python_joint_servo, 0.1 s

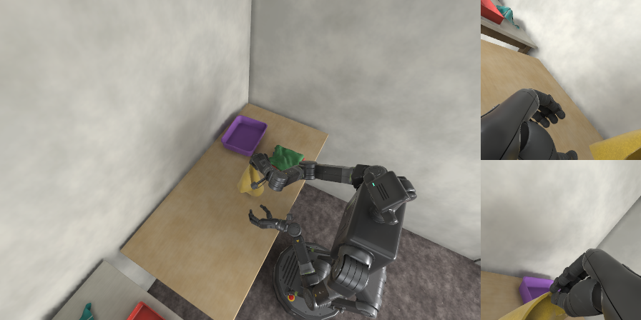R joints 60 6 -53 99 -24 -115 61, 561 -96 352, 48 -32 -82, 67 -47 58, 0, tips 14 40 125, 23 52 126, 4 53 127, -13 47 122, -28 49 109. L joints 2 10 -45 110 -62 -57 152, 460 35 156, 84 -52 -17, -53 -85 0, 50, tips 15 -14 124, 21 -79 125, 4 -79 125, -12 -80 122, -28 -82 109. Torso joints 346. Base. Camera 249 593 1383, 29 -52 -80, -87 -49 0
right.servo_j([1.055, 0.100, -0.925, 1.734, -0.427, -2.008, 1.061])
right.gripper.move(0.000)
right.move_thumb(0.014, 0.040, 0.125)
right.move_index(0.023, 0.052, 0.126)
right.move_middle(0.004, 0.053, 0.127)
right.move_ring(-0.013, 0.047, 0.122)
right.move_little(-0.028, 0.049, 0.109)
left.servo_j([0.038, 0.180, -0.791, 1.920, -1.091, -0.994, 2.650])
left.gripper.move(0.050)
left.move_thumb(0.015, -0.014, 0.124)
left.move_index(0.021, -0.079, 0.125)
left.move_middle(0.004, -0.079, 0.125)
left.move_ring(-0.012, -0.080, 0.122)
left.move_little(-0.028, -0.082, 0.109)
torso.move(0.346)
base.move(0.000, 0.000, 0.000)

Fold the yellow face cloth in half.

right.move_thumb(0.019, 0.075, 0.108)
right.move_index(0.018, 0.031, 0.116)
right.move_middle(0.005, 0.041, 0.121)
right.move_little(-0.028, 0.048, 0.109)
